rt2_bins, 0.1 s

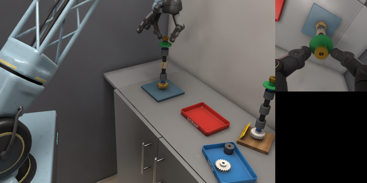R 620 603 1080, 0 1 -100, -69 72 1, 38, tips 0 -32 176, 30 116 164, 0 29 179, -30 115 165. Camera 276 -498 1514, 17 83 -53, 98 -20 1

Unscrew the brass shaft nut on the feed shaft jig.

0 128 128 128 128 128 96 194 128 128 128 128 128 128 128 128 128 128 128 128
